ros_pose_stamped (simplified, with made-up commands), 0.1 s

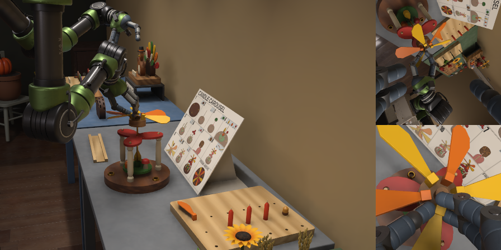R 450 -77 257, 56 -14 -82, 29 -89 35, 2, tips 0 -12 145, 12 6 145, -12 10 147. L 623 129 449, -31 -72 -62, 49 -68 55, 70, tips 0 44 145, 12 -43 146, -12 -43 146. Base. Camera -493 -1123 685, 73 61 -32, 65 -76 3
right_pose: {position: {x: 0.4496, y: -0.0774, z: 0.2572}, orientation: {x: 0.934, y: 0.192, z: 0.271, w: 0.132}}
right_gripper: {position: 0.0024}
right_thumb: {thumb_x: 0.0000, thumb_y: -0.0116, thumb_z: 0.1447}
right_index: {index_x: 0.0115, index_y: 0.0055, index_z: 0.1447}
right_middle: {middle_x: -0.0115, middle_y: 0.0103, middle_z: 0.1468}
left_pose: {position: {x: 0.6226, y: 0.1292, z: 0.4493}, orientation: {x: 0.881, y: 0.177, z: -0.249, w: 0.361}}
left_gripper: {position: 0.0699}
left_thumb: {thumb_x: 0.0000, thumb_y: 0.0441, thumb_z: 0.1451}
left_index: {index_x: 0.0115, index_y: -0.0431, index_z: 0.1460}
left_middle: {middle_x: -0.0115, middle_y: -0.0428, middle_z: 0.1462}
base: {forward: 0.0000, left: 0.0000, turn_left: 0.000}

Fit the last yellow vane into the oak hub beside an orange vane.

right_pose: {position: {x: 0.4497, y: -0.0771, z: 0.2518}, orientation: {x: 0.934, y: 0.192, z: 0.272, w: 0.131}}
right_gripper: {position: 0.0000}
right_thumb: {thumb_x: 0.0000, thumb_y: -0.0076, thumb_z: 0.1428}
right_index: {index_x: 0.0115, index_y: 0.0063, index_z: 0.1447}
right_middle: {middle_x: -0.0115, middle_y: 0.0024, middle_z: 0.1437}
left_gripper: {position: 0.0702}
left_thumb: {thumb_x: 0.0000, thumb_y: 0.0446, thumb_z: 0.1451}
left_middle: {middle_x: -0.0115, middle_y: -0.0425, middle_z: 0.1462}
